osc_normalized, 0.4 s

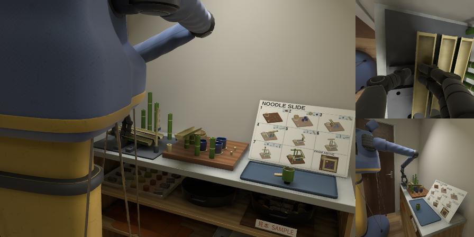R 647 109 868, 27 2 -96, 94 -21 26, 17, tips 0 -20 177, 15 19 178, -15 19 178. Base. Camera -751 -500 1341, 94 22 -24, 23 -97 3

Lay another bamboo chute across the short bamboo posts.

[0.000, 0.000, 0.000, 0.000, 0.000, 0.000, 0.92, 0.000, 0.033, -0.001, 0.000, -0.031, -0.001, 0.000, -0.033, -0.001, 0.000, 0.000, 0.000]
